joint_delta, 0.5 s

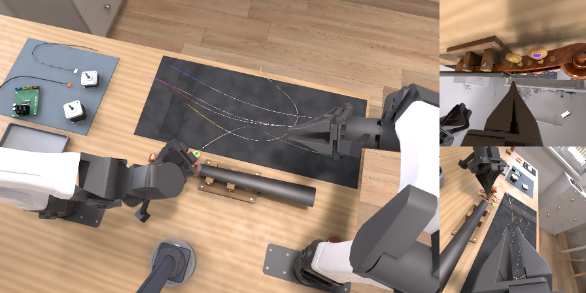R joints -11 2 112 82 26 26, 291 -182 205, 5 90 -42, 72 26 65, 16. L joints 76 -16 139 16 123 28, 205 21 76, 66 -41 -63, 56 83 5, 0. Camera 45 -99 758, 32 9 -94, 25 -97 0

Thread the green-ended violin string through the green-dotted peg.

L500505503496500501515
